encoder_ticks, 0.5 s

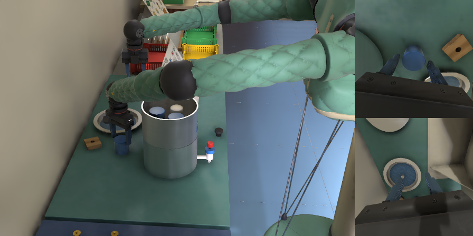R joints 64 45 -68 92 -108 93 129, 842 -288 202, 0 0 -100, -100 -8 0, 57. L joints 86 16 -117 75 94 -62 -66, 868 -4 62, 0 0 -100, 82 -58 0, 73. Torso joints 734. Base. Camera 550 1469 1058, 5 -85 -52, -100 -6 0
2779,2562,1273,3100,816,3105,3513,57,3029,2228,718,2899,3113,1348,1293,73,734,0,0,2048

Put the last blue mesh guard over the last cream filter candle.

2779,2562,1273,3100,816,3105,3513,57,3018,2224,716,2889,3105,1353,1294,73,734,0,0,2048
